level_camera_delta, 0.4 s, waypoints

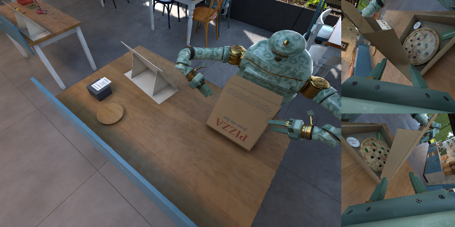R 210 706 658, 68 50 -53, 15 -81 -57, 58. L 497 715 459, -67 50 54, 58 81 -4, 60. Base. Camera 924, 0 80 60, 100 0 0

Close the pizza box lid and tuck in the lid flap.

R508500498500500500500 L501499500500500500499 B500500500
